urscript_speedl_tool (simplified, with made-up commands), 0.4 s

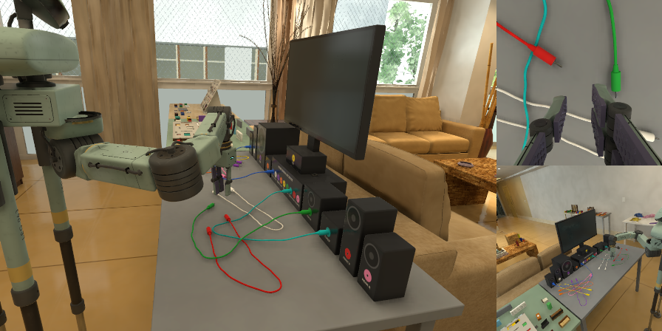R -70 402 949, 5 100 5, -84 1 55, 26. Base. Camera 487, 1 32 95, 100 -4 0

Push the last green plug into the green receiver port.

speedl(in_tool([0.034, 0.108, 0.048, -0.02, 0.02, -0.26]), a=5)
rq_move(200)
set_base([0.000, 0.000, 0.000])
